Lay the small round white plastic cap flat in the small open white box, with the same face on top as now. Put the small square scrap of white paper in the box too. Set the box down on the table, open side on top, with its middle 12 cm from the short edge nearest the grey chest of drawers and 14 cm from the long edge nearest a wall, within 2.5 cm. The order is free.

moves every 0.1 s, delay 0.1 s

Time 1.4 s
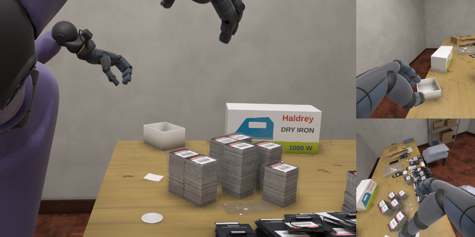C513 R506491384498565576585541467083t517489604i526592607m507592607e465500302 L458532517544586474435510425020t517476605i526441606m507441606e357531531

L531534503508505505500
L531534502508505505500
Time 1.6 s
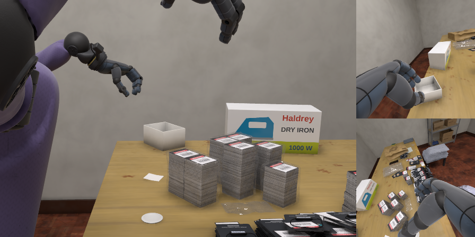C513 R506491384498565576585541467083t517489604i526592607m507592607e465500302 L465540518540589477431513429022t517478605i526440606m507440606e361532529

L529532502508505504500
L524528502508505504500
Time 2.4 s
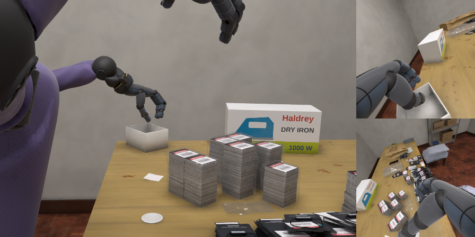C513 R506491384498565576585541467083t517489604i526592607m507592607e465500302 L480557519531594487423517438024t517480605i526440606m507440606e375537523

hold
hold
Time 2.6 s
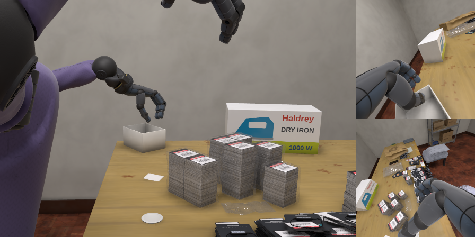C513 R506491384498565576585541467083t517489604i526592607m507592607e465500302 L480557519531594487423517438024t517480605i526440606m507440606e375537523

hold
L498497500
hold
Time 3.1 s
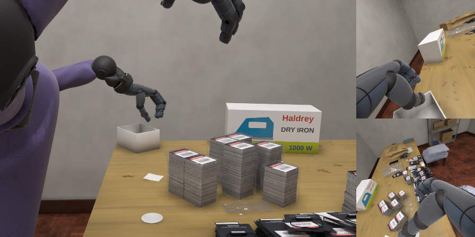C513 R506491384498565576585541467083t517489604i526592607m507592607e465500302 L480556519531594487424517438024t517480605i526440606m507440606e375536523

hold
L495497498
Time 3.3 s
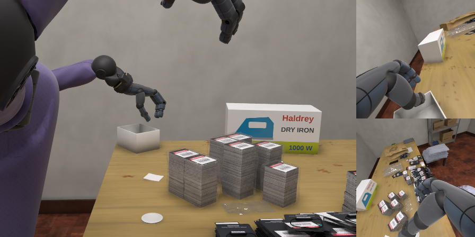C513 R506491384498565576585541467083t517489604i526592607m507592607e465500302 L480556519531594487424517438024t517480605i526440606m507440606e375536523

L489496496500499500500
L480496493
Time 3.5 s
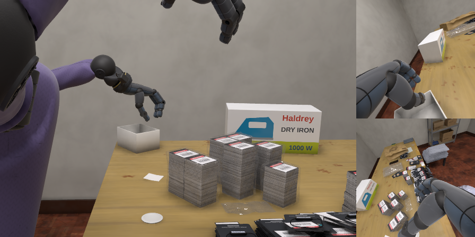C513 R506491384498565576585541467083t517489604i526592607m507592607e465500302 L478556519531594487424517437024t517480605i526440606m507440606e374536523

L471498491500498499500e478503509
L466501489500498499500e475504509
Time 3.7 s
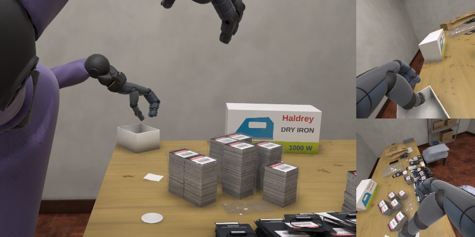C513 R506491384498565576585541468083t517489604i526592607m507592607e465500302 L474555517531594488424517437024t517480605i526440606m507440606e371537524

L466503488500498500500e476505507
L474502491500498501500
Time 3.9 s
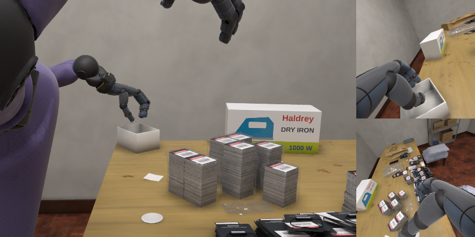C513 R506491384498565576585541468083t517489604i526592607m507592607e465500302 L464556514532594489426518435024t517480605i526440606m507440606e363538527

L482502494
L491500497
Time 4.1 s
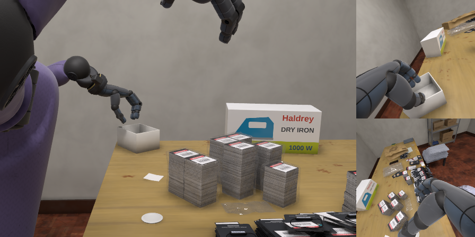C513 R506491384498565576585541467083t517489604i526592607m507592607e465500302 L461557513532594489427517434024t517480605i526440606m507440606e361539528

hold
hold
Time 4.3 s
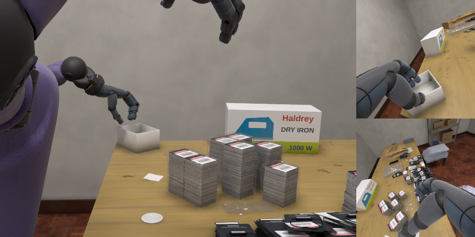C513 R506491384498565576585541467083t517489604i526592607m507592607e465500302 L460557513532594489427517434024t517480605i526440606m507440606e359539528

hold
L499506500
L499515500499500500500
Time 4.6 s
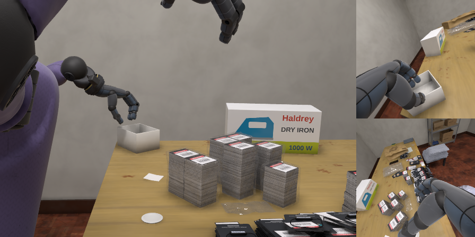C513 R506491384498565576585541467083t517489604i526592607m507592607e465500302 L460557513532594489426517434024t517480605i526440606m507440606e359540528

L499523500
L499526499t500496500i500505500m500505500
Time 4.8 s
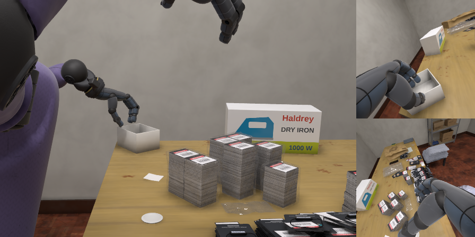C513 R506491384498565576585541467083t517489604i526592607m507592607e465500302 L460560513531594488426516434024t517480605i526440606m507440606e359541528

L498522499
L498514500i500505500m500505500
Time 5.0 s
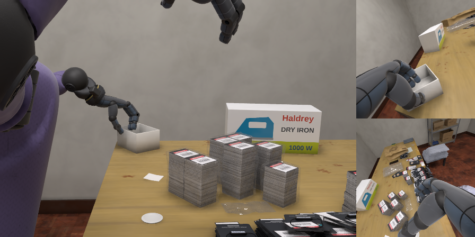C513 R506491384498565576585541467083t517489604i526592607m507592607e465500302 L460566513531594488426516434023t517479605i526440606m507440606e358544527

L499506500t500497500i500505500m500505500
L499501500t500497500i500505500m500505500
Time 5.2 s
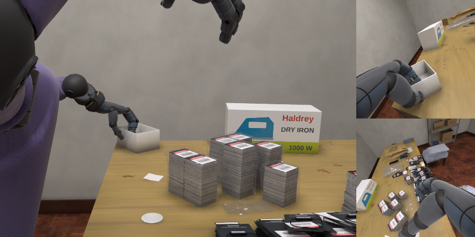C513 R506491384498565576585541467083t517489604i526592607m507592607e465500302 L460570513531594488426516434016t517476605i526444606m507444606e357546526

Li500505500m500505500
Lt500497500i500505500m500505500
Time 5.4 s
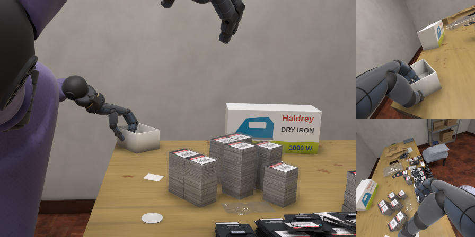C513 R506491384498565576585541467083t517489604i526592607m507592607e465500302 L460570513531594488426516434011t517475605i526448606m507448606e357547526

Lt500497500i500505500m500505500
Lt499497500i500505500m500505500
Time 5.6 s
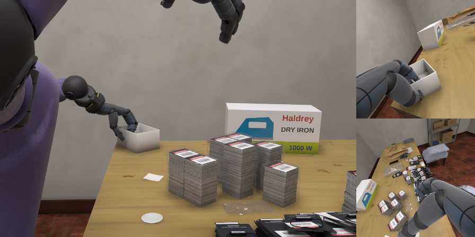C513 R506491384498565576585541467083t517489604i526592607m507592607e465500302 L460570513531594488426516434008t517474605i526450606m507450606e357547526

Lt499496500i500505500m500505500
Lt500496500i500503500m500503500
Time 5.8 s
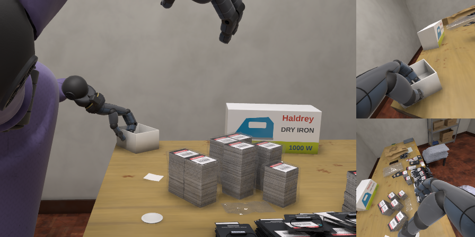C513 R506491384498565576585541467083t517489604i526592607m507592607e465500302 L460570513531594488426516434002t517472605i526454607m507454607e357547526

Lt500499500i500501500m500501500
L499495499t501495498i500504497m500502498
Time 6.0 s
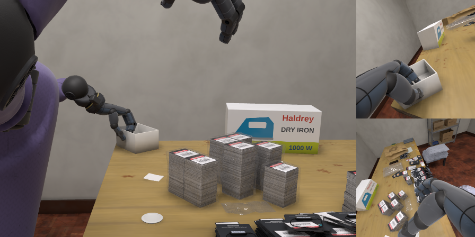C513 R506491384498565576585541467083t517489604i526592607m507592607e465500302 L460570513531594488426516434001t517471606i526455607m507455607e357546526

L500490499500501500500t501489496i500507496m500504498
L502487497500504500500t501486495i500509495m500505497
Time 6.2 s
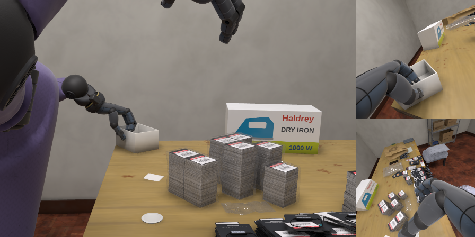C513 R506491384498565576585541467083t517489604i526592607m507592607e465500302 L460569512531594488426516434000t517471605i526455606m507455606e357546526

L504486495500506500500
L506488493500509499500i500509496m500505498e505490502
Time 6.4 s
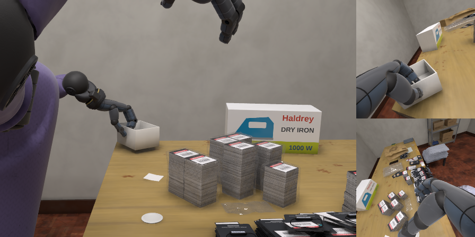C513 R506491384498565576585541467083t517489604i526592607m507592607e465500302 L461567512531594487424516437000t517469605i526455606m507455606e358545527

L508491491500513499500
L510494490500515500500
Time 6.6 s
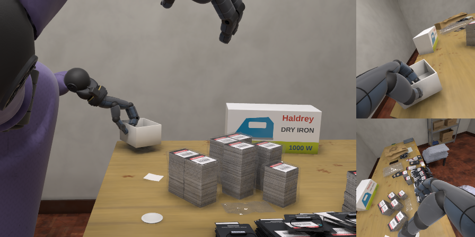C513 R506491384498565576585541467083t517489604i526592607m507592607e465500302 L462565510530594484419516443000t517469605i526456606m507456606e359543527

L511497489500515500500
L511497489500515499500
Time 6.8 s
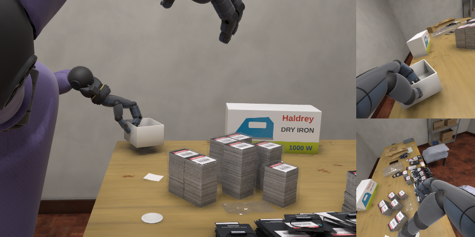C513 R506491384498565576585541467083t517489604i526592607m507592607e465500302 L465564507528594481413516453000t517469605i526456606m507456606e361541527

L510497489500515499500
L509498489500514500500
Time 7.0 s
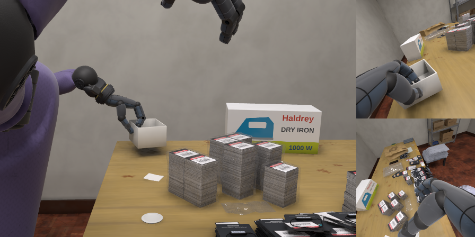C513 R506491384498565576585541467083t517489604i526592607m507592607e465500302 L468563505526594478408517463000t517469605i526456606m507456606e363541527

L507498491500512500500
L505498494500508500500
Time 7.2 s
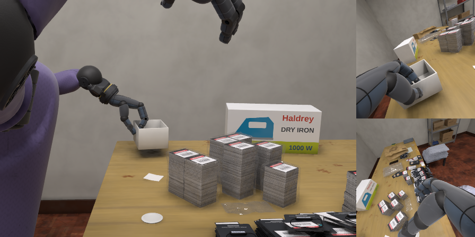C513 R506491384498565576585541467083t517489604i526592607m507592607e465500302 L470563503523594475405516473000t517469605i526456606m507456606e365540526

L503498497500505500500
hold
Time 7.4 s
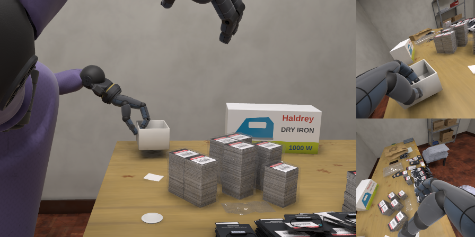C513 R506491384498565576585541467083t517489604i526592607m507592607e465500302 L471563502522594474404516478000t517469605i526456606m507456606e366539526

L499499499
hold
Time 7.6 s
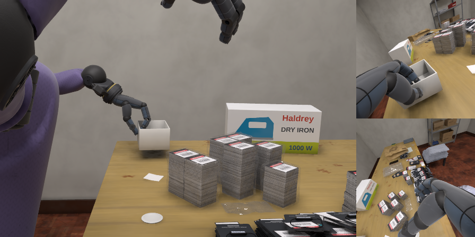C513 R506491384498565576585541467083t517489604i526592607m507592607e465500302 L471563501521594474403516479000t517469605i526456606m507456606e367539526

hold
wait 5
L498504499
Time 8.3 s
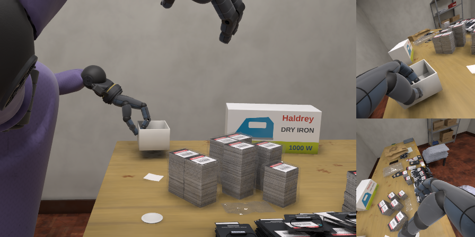C513 R506491384498565576585541467083t517489604i526592607m507592607e465500302 L471563501521594474404516479000t517469605i526456606m507456606e367539526

L498509499
L499512500
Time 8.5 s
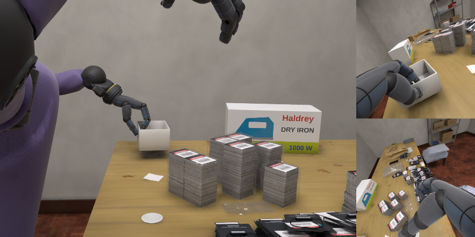C513 R506491384498565576585541467083t517489604i526592607m507592607e465500302 L471564501521594474404516479000t517469605i526456606m507456606e367540525

L499513500
L499511499
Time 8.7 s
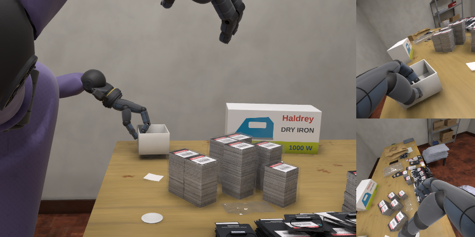C513 R506491384498565576585541467083t517489604i526592607m507592607e465500302 L471567501521594474404516479000t517469605i526456606m507456606e367541525

L499506500t501490497i500507497m500503499
Lt500497499i500502499m500501499
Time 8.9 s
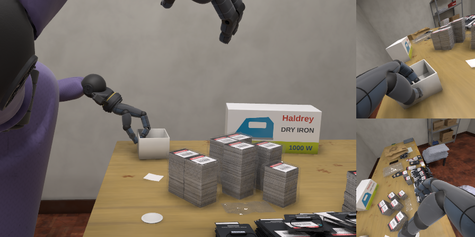C513 R506491384498565576585541467083t517489604i526592607m507592607e465500302 L471570501521594474404516479000t517469605i526456606m507456606e366543525

L499500500t500501500i500499500m500499500
Lt500503500i500497500m500497500
Lt500505500i500495500m500495500
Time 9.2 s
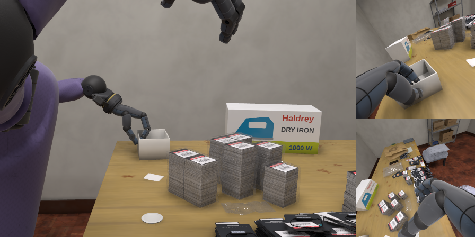C513 R506491384498565576585541467083t517489604i526592607m507592607e465500302 L471570501522594474404516479001t517471605i526455606m507455606e366543524

Lt500510500i500487500m500487500
Lt500507500i500489500m500489500
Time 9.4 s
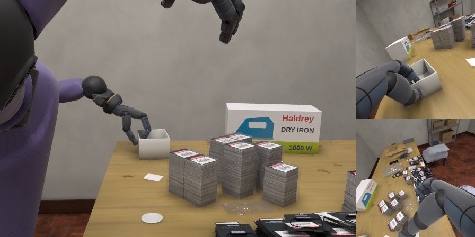C513 R506491384498565576585541467083t517489604i526592607m507592607e465500302 L471571501521594474404516479006t517473605i526452606m507452606e366543524

Lt500502500
Li500498500m500498500
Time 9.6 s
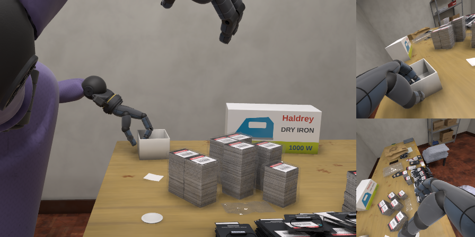C513 R506491384498565576585541467083t517489604i526592607m507592607e465500302 L471571501521594474404516479018t517478605i526445607m507445607e366543524

hold
L498499500
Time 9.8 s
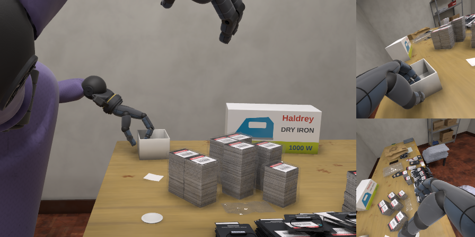C513 R506491384498565576585541467083t517489604i526592607m507592607e465500302 L471571501521594474404516479019t517477605i526443607m507443607e366543524

hold
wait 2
R498501500500498499500t500511501i500488500m500488500 L499493500
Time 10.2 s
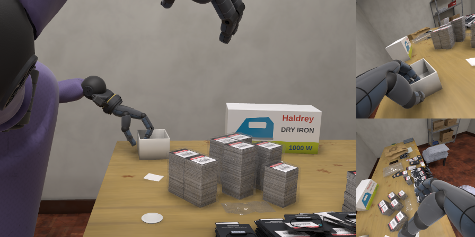C513 R506491384498565576585541467083t517489604i526592607m507592607e465500302 L471571501521594474404516479019t517477605i526443607m507443607e366543524

R497503501500496498500 L499486500t500506500i500494500m500494500
R496507502499492496500t500512501i500488500m500488500 L496477500t500518500i500482500m500483500e500487505
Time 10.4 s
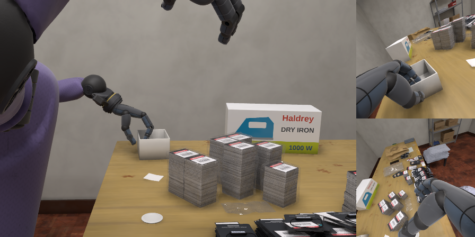C513 R506492384497565576587539470072t517497606i526584607m507584607e465502301 L471568501521594474404516479020t517478605i526442607m507442607e366542525

R496511503499489495500t500512500i500489500m500489500 L493471502t500529500i500471500m500476501e497483507
R496514504499486493500t500512500i500488500m500488500 L486467507t500527500i500471500m500473500
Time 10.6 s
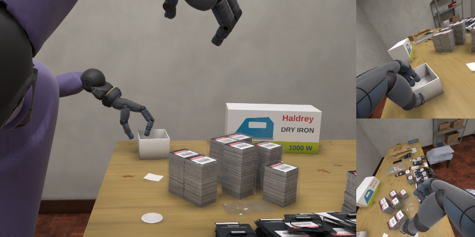C513 R505495385493566575591536477061t517502606i526578607m507578607e465505301 L470562502522594474404516479047t517491606i526428607m507428607e366538526

R495516504498485492500t500505500i500496500m500496500 L479467511m500480499
R494517504498484492500t500509499i500494499m500497499 L471469515t500510498m500489499
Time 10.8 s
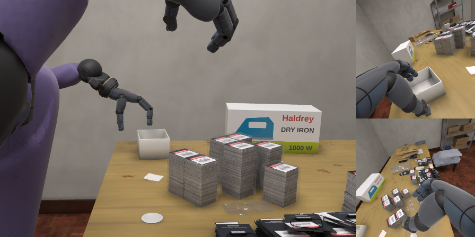C513 R505498385490567574594531485049t517508606i526572607m507572607e464507300 L467557503522594474404516479074t517505606i526415607m507415607e364536527

R494517505498484493500t500503500i500496500m500496500 L466473518
R495517505498483492500t500504500 L463475520
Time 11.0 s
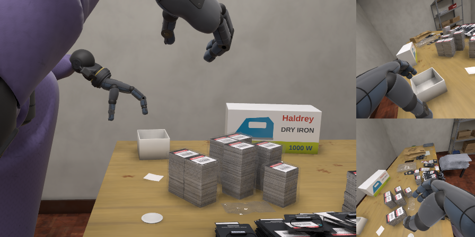C513 R504503387483569570597525499043t517512605i526571606m507571606e462512299 L458550508522594474404516479083t517510605i526409607m507409607e356532531

R495517505498483492500t501511499i500491499m500495500 L463476520
R495517504499484492500t500500501i500499500m500499500 L463476519
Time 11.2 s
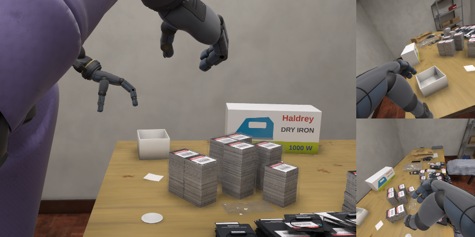C513 R503507388478572566598519512038t517514605i526568607m507568607e461515298 L450544513522594474404516479083t517511604i526408607m507408607e348530532

R495517504499484492500t500499500 L463476519
R495517505498484492500 L462476520e467487502
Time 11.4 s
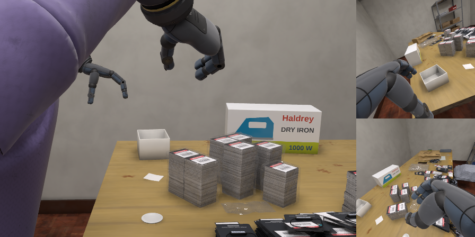C513 R502511389475574563596513524036t517515606i526567606m507567606e460517298 L442539517522594474404517479083t517511604i526408607m507408607e341528533

R494516505498484493500 L464477519
R494516504498484492500 L467478517
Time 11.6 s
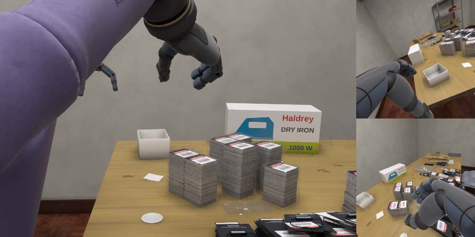C513 R501514390472576559594509532039t517513606i526567607m507567607e460518298 L436536521522594474404516479083t517511604i526408607m507408607e337526534

R495517504498484492500 L473482514
R495517505498484492500 L480487510
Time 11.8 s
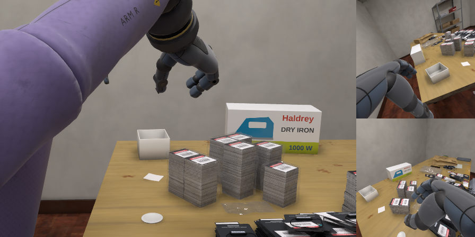C513 R500518391470578554590504544039t517513605i526568607m507568607e460520298 L430531524522594474404517479083t517511604i526408607m507408607e330524533

R495517505499484492500 L487491506
R495517505499483492500 L493495503
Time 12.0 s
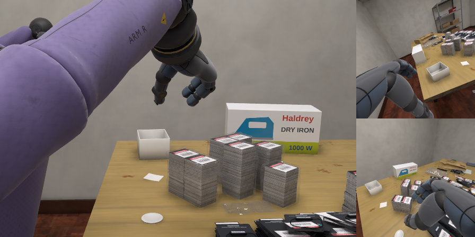C513 R499523392468581549584500555039t517513605i526568607m507568607e460522298 L426529526522594474404516479083t517511604i526408607m507408607e327523533

R495517504498484492500
R495517504498484492500e509507504
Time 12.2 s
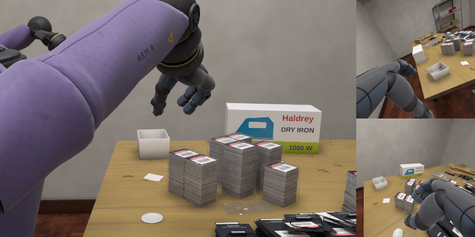C513 R498528393467584543574495567039t517513605i526568607m507568607e461523298 L425528527521594474404516479083t517511604i526408607m507408607e326523533

R495517505498484492500
R495517505498484492500
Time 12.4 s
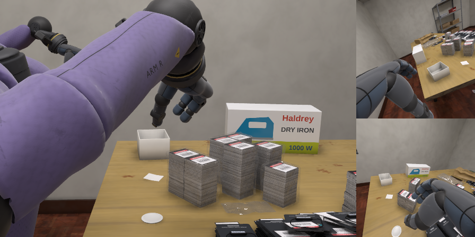C513 R497531394467586539567493574039t517513605i526568607m507568607e462525299 L425528527521594474404516479083t517511604i526408607m507408607e326523533

R494517505498484493500
R494517504498484493500
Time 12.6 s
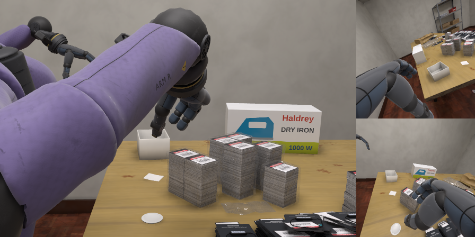C513 R496536395467589532554490584039t517513605i526568607m507568607e464525300 L425529527521594474403516479083t517511604i526408607m507408607e326523533

R495517504499484492500 L499498499
R495517505499483492500
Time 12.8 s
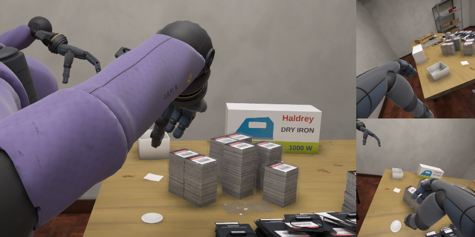C513 R495541396469591527542488590039t517513605i526568607m507568607e466526300 L425529527521594474403516479083t517511604i526408607m507408607e326523533

R494517505498484492500
R494517504498484491500
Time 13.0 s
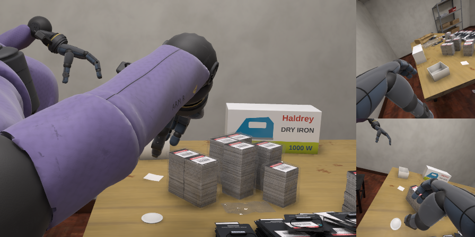C513 R494544397471593523533488594039t517513605i526568607m507568607e467525301 L425528527521594474403516479083t517511604i526408607m507408607e326523533

R494516504499484491500e511501505
R494516504499485492500e513501508
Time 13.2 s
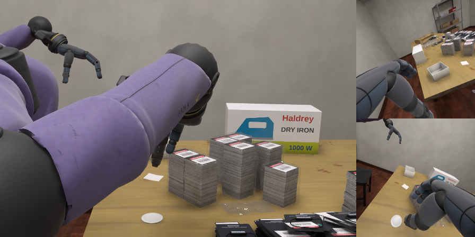C513 R493548398475595518520487597039t517513605i526568607m507568607e469525302 L425528527521594474403516479083t517511604i526408607m507408607e326523533

R494517505498484492500e515499508
R494517505498484492500
